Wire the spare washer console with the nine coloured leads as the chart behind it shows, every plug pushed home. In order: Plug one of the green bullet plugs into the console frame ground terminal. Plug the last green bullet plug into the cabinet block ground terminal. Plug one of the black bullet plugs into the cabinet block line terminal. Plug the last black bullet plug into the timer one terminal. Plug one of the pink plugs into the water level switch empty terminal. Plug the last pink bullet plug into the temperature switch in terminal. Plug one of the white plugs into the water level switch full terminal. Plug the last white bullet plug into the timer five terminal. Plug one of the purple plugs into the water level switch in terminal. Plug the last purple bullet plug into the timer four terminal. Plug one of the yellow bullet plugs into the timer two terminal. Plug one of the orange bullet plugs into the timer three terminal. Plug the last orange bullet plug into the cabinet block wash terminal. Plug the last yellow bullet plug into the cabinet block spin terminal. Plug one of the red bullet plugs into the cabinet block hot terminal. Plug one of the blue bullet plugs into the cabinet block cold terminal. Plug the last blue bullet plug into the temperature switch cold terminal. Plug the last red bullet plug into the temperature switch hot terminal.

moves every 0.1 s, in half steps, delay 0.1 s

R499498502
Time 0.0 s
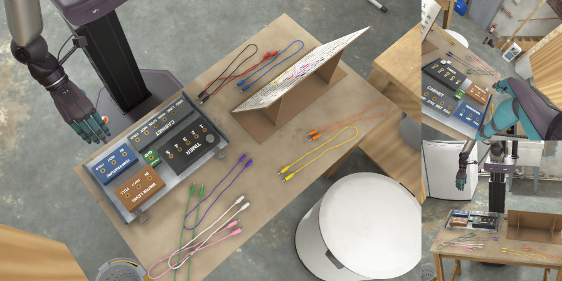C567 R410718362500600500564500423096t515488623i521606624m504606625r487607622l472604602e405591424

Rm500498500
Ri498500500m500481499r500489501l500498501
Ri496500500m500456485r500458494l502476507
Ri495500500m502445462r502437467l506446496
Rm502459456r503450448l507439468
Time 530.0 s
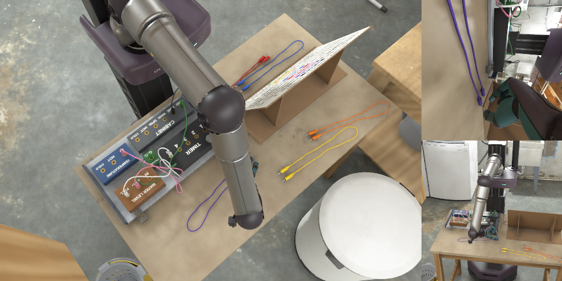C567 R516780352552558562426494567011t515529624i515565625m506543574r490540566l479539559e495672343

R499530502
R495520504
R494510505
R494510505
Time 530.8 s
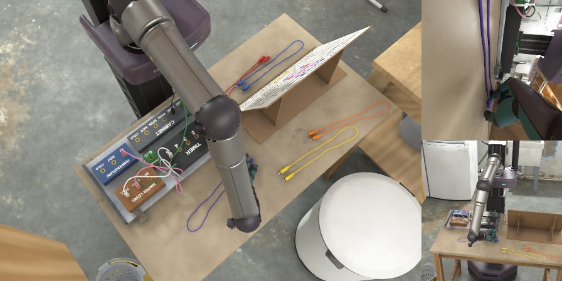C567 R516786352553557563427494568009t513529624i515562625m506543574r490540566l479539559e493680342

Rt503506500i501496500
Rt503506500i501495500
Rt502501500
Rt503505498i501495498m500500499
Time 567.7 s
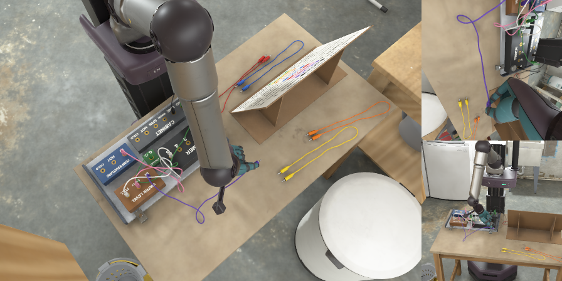C567 R516750338579559518440568543000t514537625i516558627m507545564r490543556l478542552e481619352

R505492476454514485500t502514495i502486495m500500499
R498494479455518488500t502515495i502484495l500500499
R493498483456520493500t502517494i503483494
R484504491458522500500t503519493i503482493
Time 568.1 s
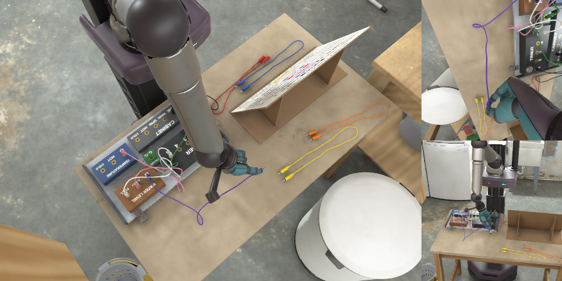C567 R518749333585553496450582528000t513537625i516558627m507545563r490543556l478542551e472614351

R477506498461524507500i503481493e329556423
R466506503465526512500t503518494e338574427
R459502506464528516500e386574446
R454500514468530521500
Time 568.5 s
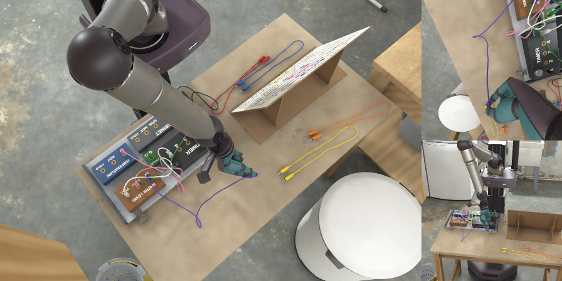C567 R513751332580553473449585516000t513537625i516558627m507545563r490543556l478542551e448621341

R448502525473530528500
R440502533479528534500
R434500541483528537500
R429498545487526542500
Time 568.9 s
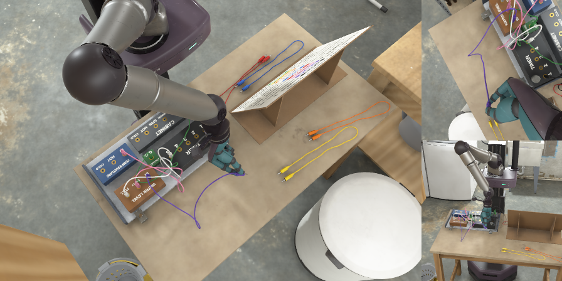C567 R504751335565559453438578513000t513537625i516558627m507545563r490543556l478542551e445626337

R426496548492524546500
R424496552496520547500
R423496553498518548500
R423496553500516549500e561510507
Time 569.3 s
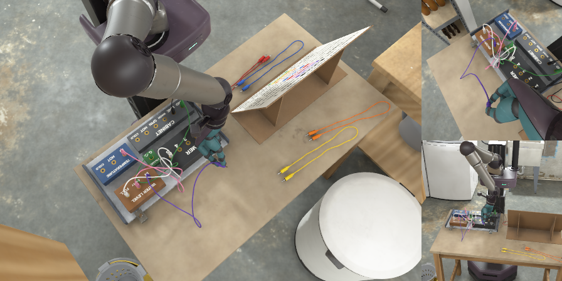C567 R491751343542570443423561519000t513537625i516558627m507545563r490543556l478542551e457625339

R425496554501516550500
R427496554504514550500
R431498552504512550500
R436502548504510550500
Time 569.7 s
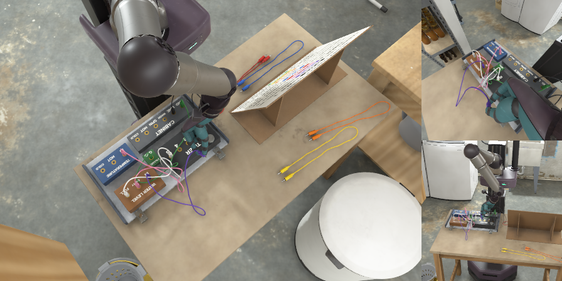C567 R477751351516579441411537526000t513537625i516558627m507545563r490543556l478542551e466627340

R442504544506510551500
R447510541506508546500
R449518537506506541500
R455538532505504528500t502514495i502486495r500501499e540578489
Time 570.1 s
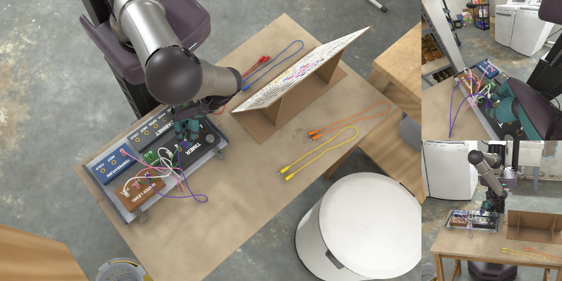C567 R467752359491582444405511531000t513537625i516558627m507545563r490543556l478542551e476634340

R465558525t502510497i502490497
R478564514501502506500l501500501
R490558507t502511497m500500501r500499501
R495538504t502513496i502489496
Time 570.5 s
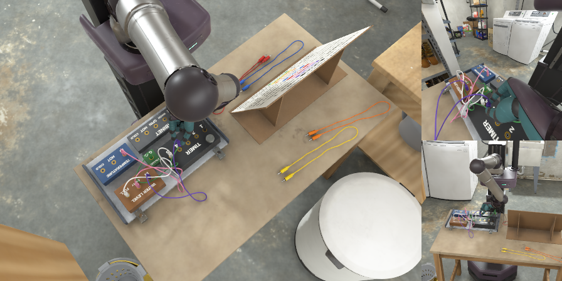C567 R461761362482581445405501532000t513537625i516558627m507545563r490544556l478542551e482647338

R499520502t502511497i501490497
hold
hold
hold
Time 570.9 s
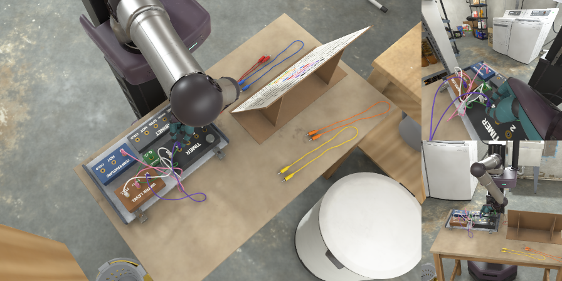C567 R461765362482581445405501532000t513537625i516559627m507545564r490543557l478542552e484652338

hold
R494506501501502496500
R493510500503504492500
R493512500503504492500
R496508499
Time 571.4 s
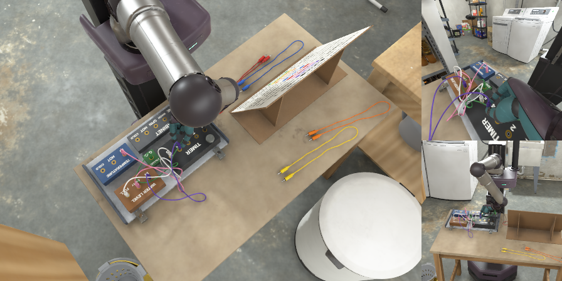C567 R461766363483582445406503533000t513537625i516558627m507545564r490543557l478542552e483652337

R497506500
R499504502
hold
hold
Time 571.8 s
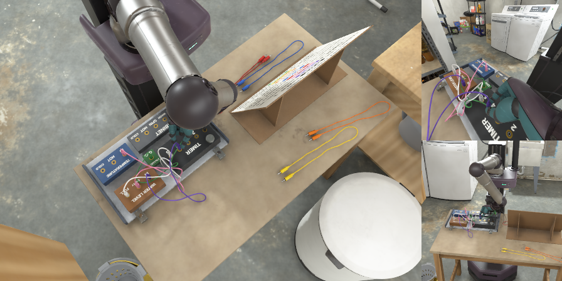C567 R461767362484583446406504534000t513537625i516558627m507545564r490543557l478542552e482652337

Rt502512496i502488496
Rt502514495i503486495
Rt502516495i503485495m500500499
Rt502517494i502483494r499501499
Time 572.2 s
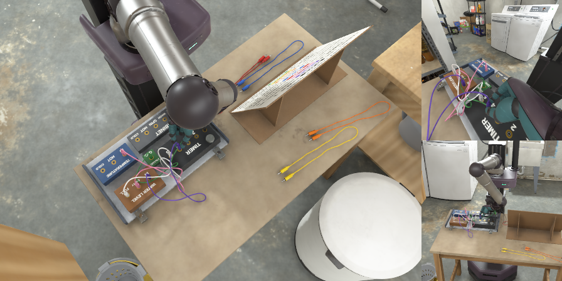C567 R461767363484583446406504534000t514537625i516558627m507545564r490543557l478542552e482652337

Rt501512496i500488496l500500499
Rt502513496i502486496
Rt502515495i502485495
Rt503517494i503482494
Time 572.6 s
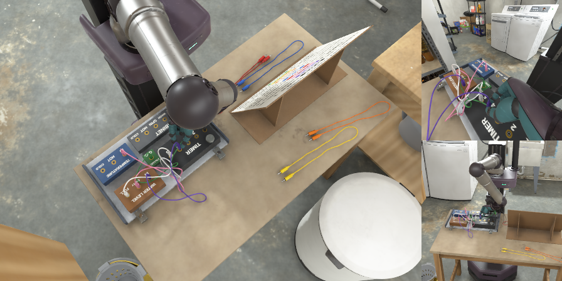C567 R461767363484583446406504534000t513537625i516558627m507545563r490543556l478542551e482652337

R497496500t503519493i503481493
hold
R497496498t502516494i502483494
Rt502511496i501488496
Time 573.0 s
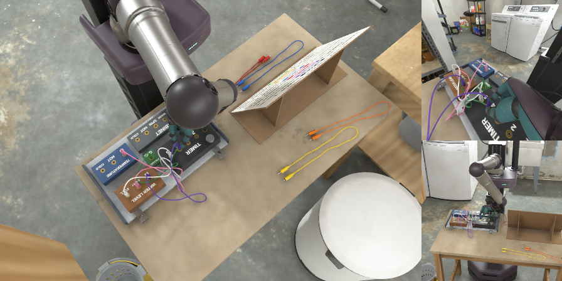C567 R461767362484583446406504534000t513538625i516558627m507545563r490543556l478542551e482652337

R497500498t502509497i501490497
R497504500t503511497m500500501r500499501l500500501
hold
R499504502t502511497l501500501
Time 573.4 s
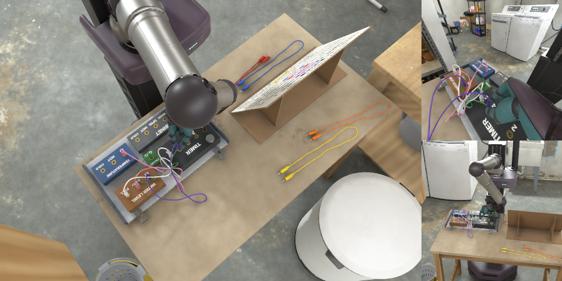C567 R460767362484583446406504534000t513537625i516558627m507545563r490543556l478542551e482652337

hold
Rt501512496i502489496
Rt501514496i502487496
R498502499t502515495i503486495m500500499r500501499
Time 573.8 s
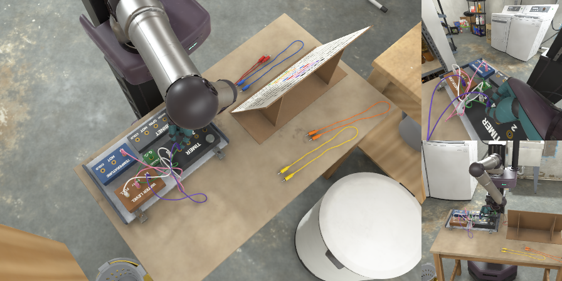C567 R460767362484583446406504534000t514537625i516558627m507545564r490542557l478541552e482652337

Rt502516495i503484495l500500499
Rt502517494i503482494
Rt502519493i502481493
Rt502518493
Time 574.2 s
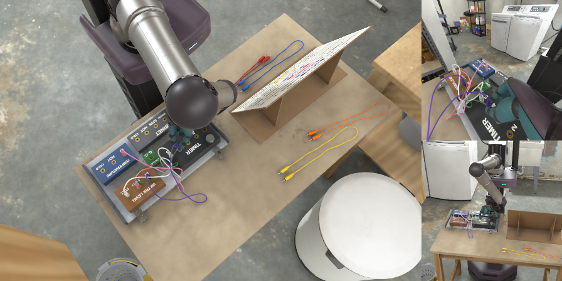C567 R461767362484583446406504534000t514538625i517558627m507545563r490543556l478541551e482652337

R497498500
R499494502
R499494504
R500496507t502513495i502486495
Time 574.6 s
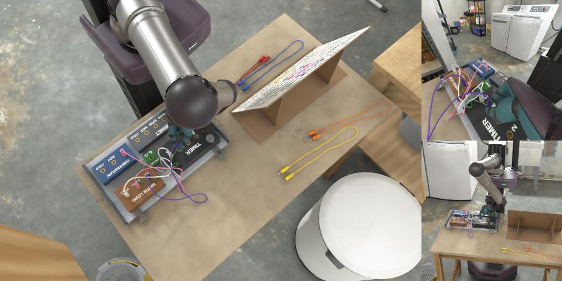C567 R461767362484583446406504534000t513538624i516558627m507545563r490543556l478541551e482652337

R500500507t502509497i502490497
R499504504t502510497l500500501
Rt502511497m500500501
R499504502r500499501
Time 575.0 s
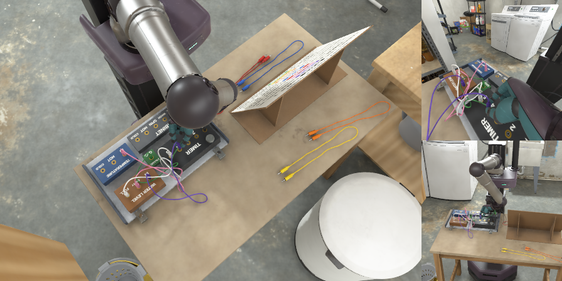C567 R461767363484583446406504534000t513537624i516558627m507545563r490543556l478541551e483652337

hold
R499502502
Rt502512497i501489497l501500500
Rt502513496i501488496
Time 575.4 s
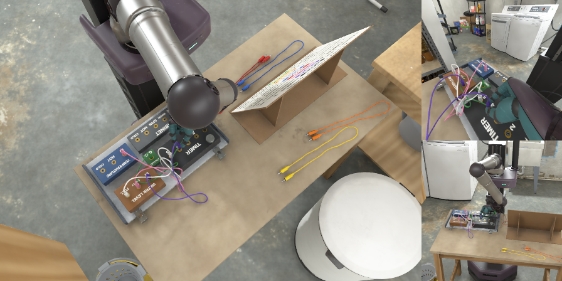C567 R461767363484583446406504534000t513537625i516558627m507545564r490542557l478541552e483653337

Rt502515495i502485495m500500499r500501499
Rt502516494i503483494l500500499
R498502499t502517494i503482494
Rt502518493i503481493
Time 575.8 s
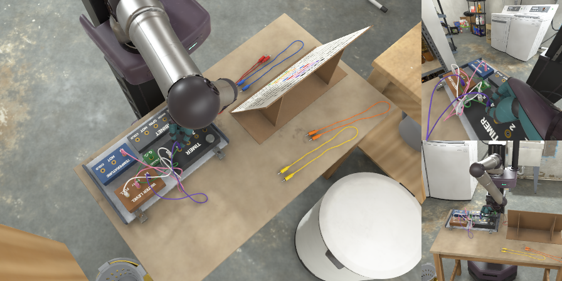C567 R461767363484583446406504534000t514538625i516558627m507545563r490543557l478541551e483653337

R498496499
R497488500
R497484500
R497486500t503513496i501485495r500500499
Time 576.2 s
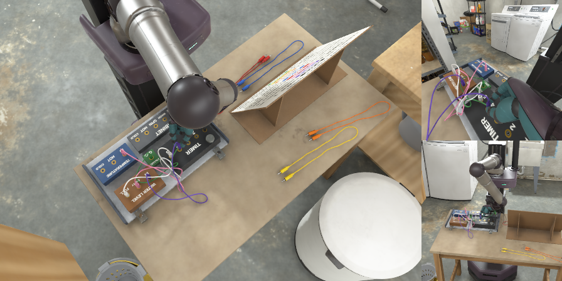C567 R461767363484583446406504534000t513538624i517558627m507545563r490543556l478541551e483652337

Rt503509498i500490497
Rr500499500l501500501
Rt504511497m500500501r500500501
Rr500500501
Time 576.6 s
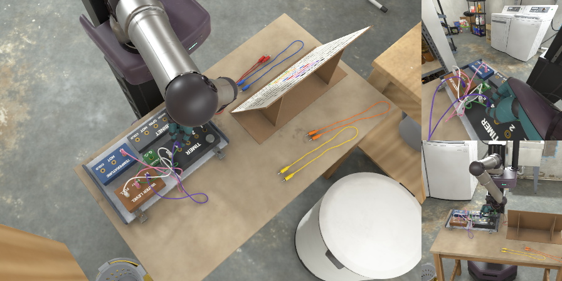C567 R461765363484583446406504534000t513537625i516558627m507545563r490543556l478541551e482650337

R499500502500500497500
R497504500498500489500
R496510499494498481500
R494510498493498483500
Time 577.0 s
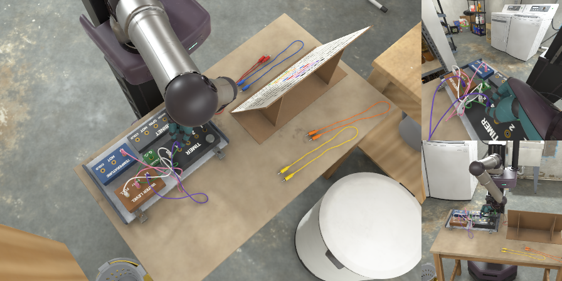C567 R461765363486583446406506534000t514537625i515559627m507545564r490543557l478541552e482650337

R494508501
R497506500
R499504502501500498500t501511497
hold
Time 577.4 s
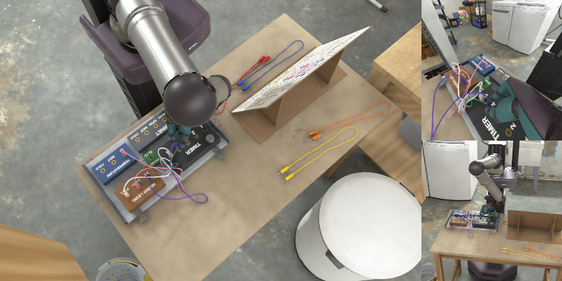C567 R461767363492582444407514533000t514537625i515559627m507545564r490543557l478541552e482650337

hold
hold
R497502500
hold
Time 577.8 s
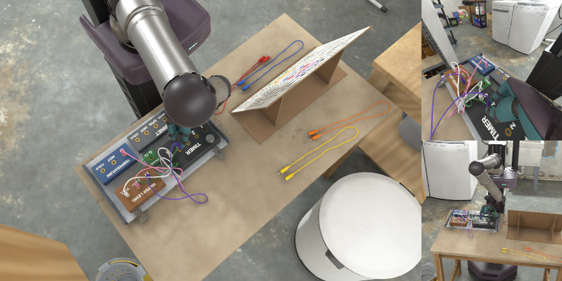C567 R461767363492583444407514533000t514537625i515559627m507545564r490543557l478541552e481650337

hold
Rt501512495i502488496
Rt501514495i502486496
Rt502515495i503484495m500500499r500500499
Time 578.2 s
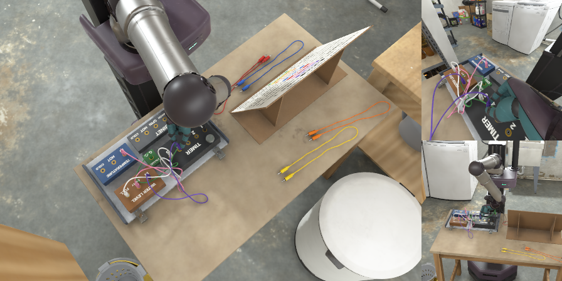C567 R461767363492583444407514533000t514537625i515559627m507545564r490543557l478541552e481650337

Rt502517494i503483494l500500499
Rt502518493i503481493
hold
Rt502517494i503483494
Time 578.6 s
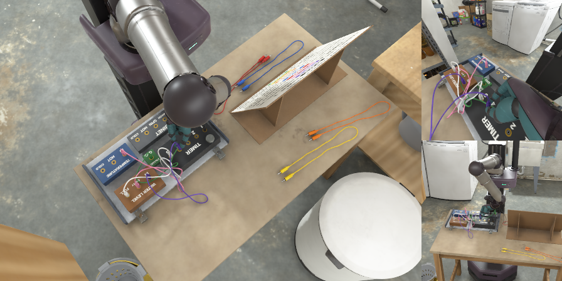C567 R461767363492583444407514533000t514538625i516558627m507545563r490543556l478541551e481650337

Rt502518493i503481493
hold
R500496500
R500494500
R503494500t502516494i503484494
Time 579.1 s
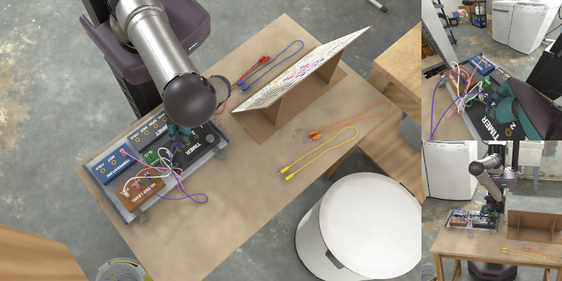C567 R461767363493583444407514533000t513538624i516558627m507545563r490543556l478541551e481650337

R503498500t502511496i502488496l500501500
R501502498t502510497i502490497
R500504500m500500501l501500501
R497504500t502511497r500500501
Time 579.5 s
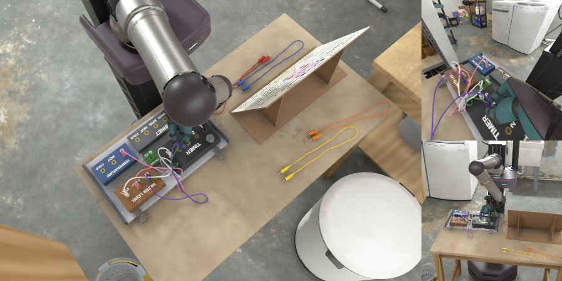C567 R461767362492583444407514533000t513537624i516558627m507545563r490543556l478542551e481650337

R497504500
hold
hold
Rt501512496i501488496
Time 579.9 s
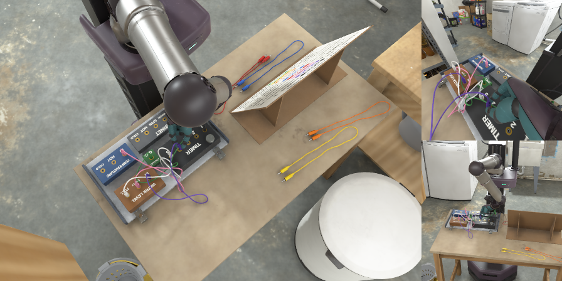C567 R461767362492583444407514533000t513537625i516558627m507545564r490543557l479542552e481650337

Rt502514496i502486496r500500499
Rt502515495i502485495m500500499
Rt502517494i502483494l500500499
Rt502518493i502481493
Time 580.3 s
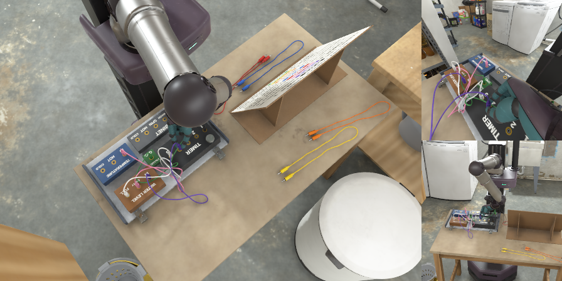C567 R461767362492583444407514533000t513538624i516558627m507545563r490543556l479541552e482650337

R500500500i503481493
R500492500e492496497
R499484502
R497484500t503516495i503483494
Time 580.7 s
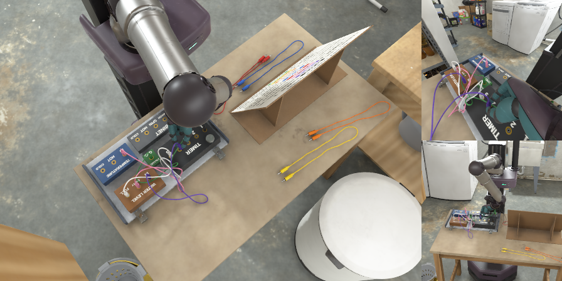C567 R462767362492583444407514533000t512538624i515558627m507545563r490543556l478541551e481650337

Rt503511497i502488496
Rt503509497i502490497
Rt503511497m500500501l500500501
Rr499500501
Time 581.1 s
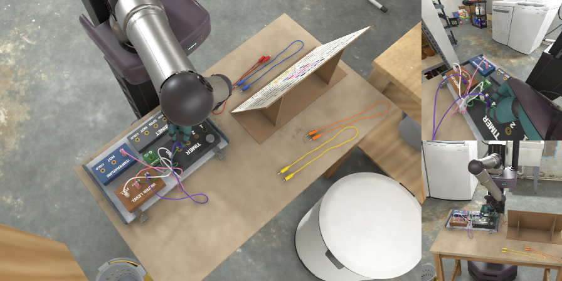C567 R461765362493583444407514533000t513537625i516558627m507545563r490543556l478541551e480648337

hold
R499500502501500506500
R499502502505502513500
R499504502509502521500
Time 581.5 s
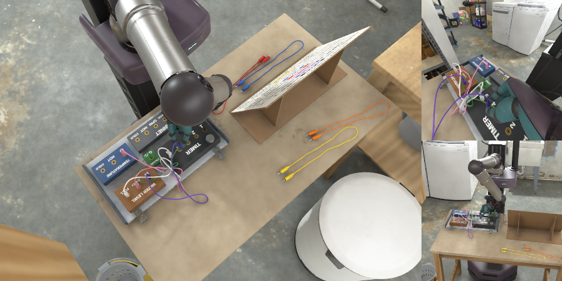C567 R461765362491583444407512533000t513537625i516558627m507545564r489543557l478541552e480649337

R499506502510502527500
R498506503510500524500
R496506502
R497504500
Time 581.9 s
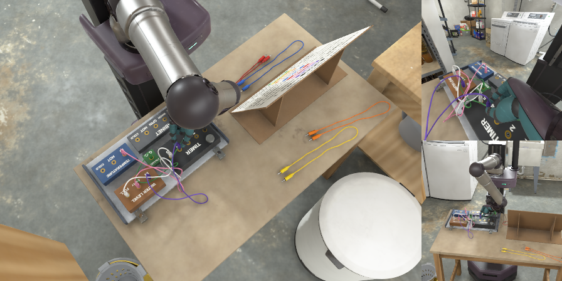C567 R461766363479584449406497534000t513537625i516558627m507545564r489543557l478541552e482652337

R497504500
hold
hold
hold
hold
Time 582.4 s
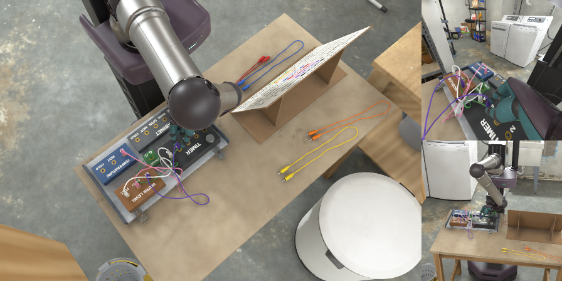C567 R461767363478584450406496534000t513537625i516558627m507545564r489543557l478541552e483654337

R497502500
R497504500
hold
hold
hold
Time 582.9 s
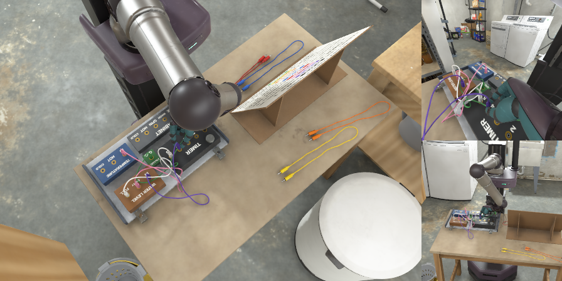C567 R461767363478584450406496534000t513537625i516558627m507545564r489543557l478541552e483654337

hold
R500502500
hold
hold
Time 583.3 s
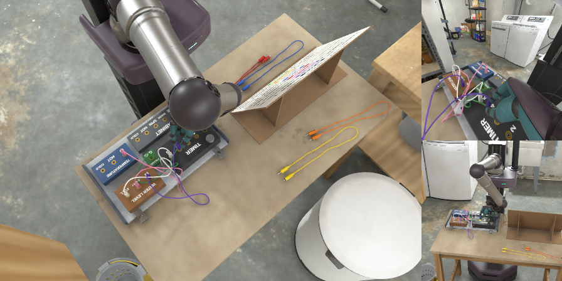C567 R461768363478584450406496534000t513537625i516558627m507545564r489543557l478541552e483654337

hold
R497502500
hold
hold
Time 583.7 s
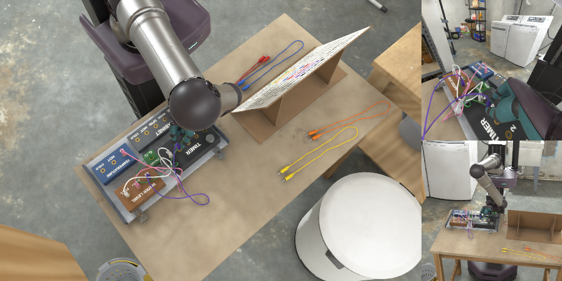C567 R461768363478584450406496534000t513537625i516558627m507545564r489543557l478541552e483654337

hold
Rt502512496
Rt502513495i501488496
Rt503515495i502486496m500500499r500500499
Rt502510497i501489497
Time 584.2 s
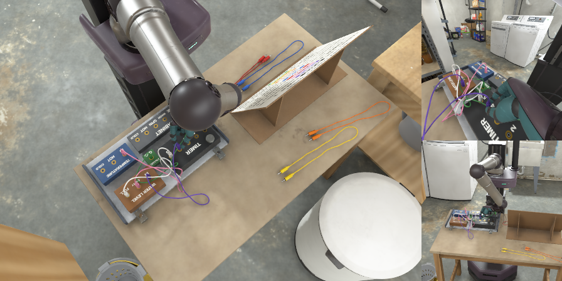C567 R461768363478584450406496534000t514538625i516559627m507545564r489543557l478541552e483655337

hold
Rm500499501
R499504502t502515495i503484495r500500501
R500508503t503521492i504478492
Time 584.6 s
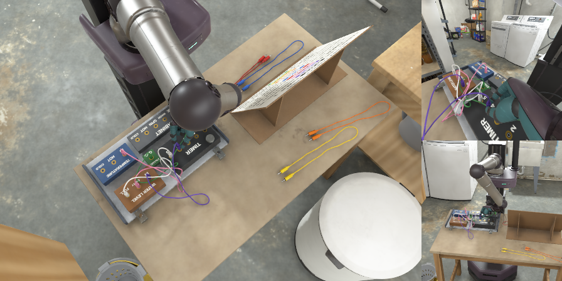C567 R461768363478584450406496534000t514538625i515559627m507545563r490543556l478541552e483655337

R502510501t503525490i504475490r500501500
R502512501t504527488i504473488m500501499
R500514500t504529487i503470486r500500499l500500499
R499514502t506528487r500500499
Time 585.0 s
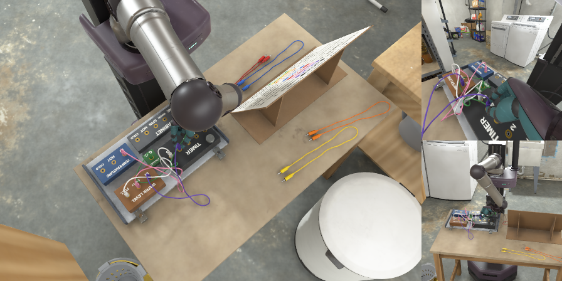C567 R461769363478584450406496534000t513539624i518558627m507544564r490543557l478541552e484656337

R499514502
R500516500
hold
hold
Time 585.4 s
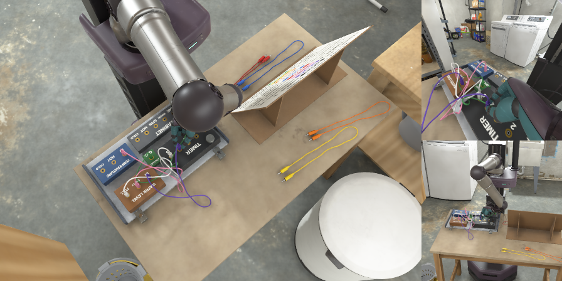C567 R461770363478583449406496534000t514540624i517558627m507545563r490543556l478541551e485657337

Rt505518491i505473486
hold
hold
R500502497
R500500500
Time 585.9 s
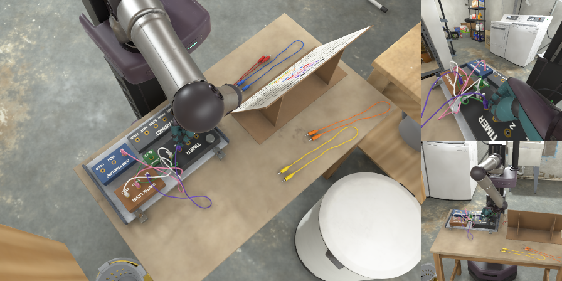C567 R461771364478584450406496534000t512547621i516554626m507545563r490543556l478541551e485658337

Rt505510495i503482491m499500502r500499502l501500501
R500500500t504495501i501497498m499500504r501496504l501498505
Rt502484503i498508500m499498509r500498508
R500498497t501483503i496510500r500499507l501498507
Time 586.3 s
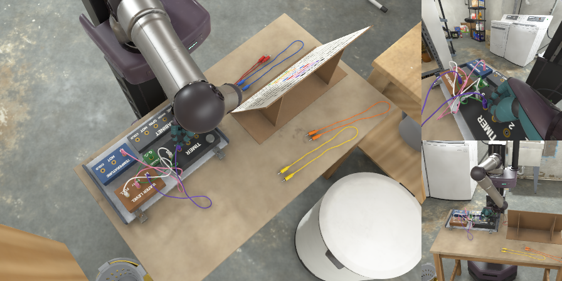C567 R461771364478584450406496534000t514545622i519555625m506545566r490540559l478540554e485658337

Ri498510500m500499506
Ri498505500r500500502
Ri499501500r500500501
Rm500500501r500500501
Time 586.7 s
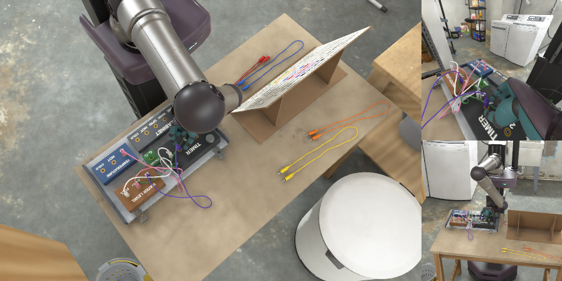C567 R461771364478584450406496534009t515530624i515565625m506543574r490540565l479539559e485658337

Ri500499500
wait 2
R497488498496500499500
R495478497491500499500
R495470494487500498500
R495470494486500500500
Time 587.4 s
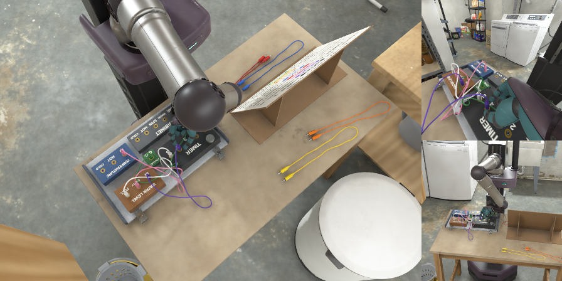C567 R461769363478582447406497534009t515530624i515564625m506543574r490540566l479539559e485657338

R493478495488500499500
hold
hold
Rt500504500i500495500
